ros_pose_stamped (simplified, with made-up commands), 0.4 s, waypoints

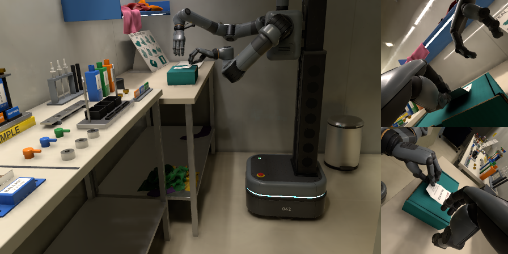R 631 -149 948, -1 -6 -100, 0 100 -6, 52, tips 17 12 123, 27 81 125, 6 81 124, -16 81 121. L 556 -29 904, 74 20 -64, -61 -19 -77, 0, tips 17 -39 123, 24 -48 124, 6 -51 125, -12 -44 119. Base. Camera 223 1885 1187, 17 -93 -33, -98 -17 -5
right_pose: {position: {x: 0.6311, y: -0.1494, z: 0.9477}, orientation: {x: 0.002, y: -1.000, z: 0.031, w: 0.006}}
right_gripper: {position: 0.0519}
right_thumb: {thumb_x: 0.0169, thumb_y: 0.0125, thumb_z: 0.1234}
right_index: {index_x: 0.0266, index_y: 0.0807, index_z: 0.1247}
right_middle: {middle_x: 0.0056, middle_y: 0.0811, middle_z: 0.1244}
right_ring: {ring_x: -0.0157, ring_y: 0.0812, ring_z: 0.1211}
left_pose: {position: {x: 0.5557, y: -0.0294, z: 0.9045}, orientation: {x: -0.725, y: 0.542, z: -0.264, w: 0.333}}
left_gripper: {position: 0.0000}
left_thumb: {thumb_x: 0.0165, thumb_y: -0.0386, thumb_z: 0.1227}
left_index: {index_x: 0.0235, index_y: -0.0477, index_z: 0.1240}
left_middle: {middle_x: 0.0056, middle_y: -0.0512, middle_z: 0.1247}
left_ring: {ring_x: -0.0124, ring_y: -0.0443, ring_z: 0.1192}
base: {forward: 0.0000, left: 0.0000, turn_left: 0.000}

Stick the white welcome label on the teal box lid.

right_pose: {position: {x: 0.6344, y: -0.0844, z: 0.9299}, orientation: {x: 0.002, y: -1.000, z: 0.031, w: 0.005}}
right_thumb: {thumb_x: 0.0166, thumb_y: 0.0116, thumb_z: 0.1234}
right_index: {index_x: 0.0267, index_y: 0.0806, index_z: 0.1247}
right_middle: {middle_x: 0.0056, middle_y: 0.0813, middle_z: 0.1244}
right_ring: {ring_x: -0.0159, ring_y: 0.0822, ring_z: 0.1213}
left_pose: {position: {x: 0.5576, y: -0.0236, z: 0.9022}, orientation: {x: -0.729, y: 0.543, z: -0.258, w: 0.327}}
left_thumb: {thumb_x: 0.0233, thumb_y: -0.0737, thumb_z: 0.1037}
left_index: {index_x: 0.0215, index_y: -0.0227, index_z: 0.1090}
left_middle: {middle_x: 0.0056, middle_y: -0.0389, middle_z: 0.1191}
left_ring: {ring_x: -0.0124, ring_y: -0.0408, ring_z: 0.1173}
base: {forward: -0.0004, left: 0.0000, turn_left: 0.001}
